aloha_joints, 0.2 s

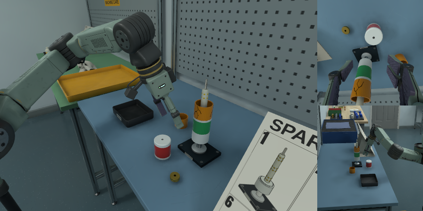R joints -56 110 68 114 81 89 115, 708 -55 148, 36 -3 -93, -3 100 -4, 78. Torso joints 602. Base. Camera 536 -465 429, 27 83 -49, 95 -32 -2
[-0.972, 1.920, 1.189, 1.988, 1.407, 1.559, 2.006, 0.65, 0.602, 0.000, 0.000, 0.000]

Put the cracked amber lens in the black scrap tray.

[-0.997, 1.896, 1.157, 2.019, 1.469, 1.512, 2.143, 0.65, 0.602, 0.000, 0.000, 0.000]
